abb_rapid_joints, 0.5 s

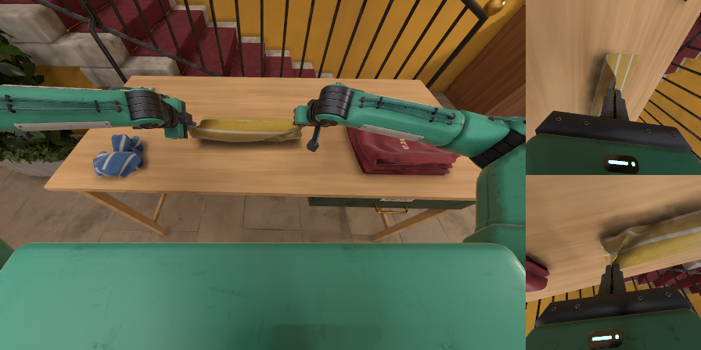R joints 79 44 -83 121 47 -78 79, 605 -137 963, 61 12 -78, -4 99 12, 2. L joints 112 57 -125 122 53 -49 -9, 607 251 951, 61 -14 -78, 79 4 61, 2. Torso joints 605. Base. Head 0 57. Camera 125 0 1382, 54 0 -84, 0 -100 0
T_ROB_R: MoveAbsJ [78.5,44.3,-82.7,121.0,47.2,-77.5,78.7], vmax, fine, tool0;
T_ROB_R: g_MoveTo 2.1;
T_ROB_L: MoveAbsJ [111.8,56.6,-124.7,121.9,53.3,-49.2,-8.9], vmax, fine, tool0;
T_ROB_L: g_MoveTo 2.2;
Set_torso [605.0];
Set_base [0.0,0.0,0.0];
Set_head [0.1,57.4];

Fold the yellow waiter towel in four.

T_ROB_R: MoveAbsJ [74.2,46.4,-85.3,130.5,42.6,-80.9,85.7], vmax, fine, tool0;
T_ROB_R: g_MoveTo 0.0;
T_ROB_L: MoveAbsJ [106.3,61.9,-123.9,130.6,46.2,-53.2,-4.6], vmax, fine, tool0;
T_ROB_L: g_MoveTo 2.3;
Set_head [0.1,57.3];
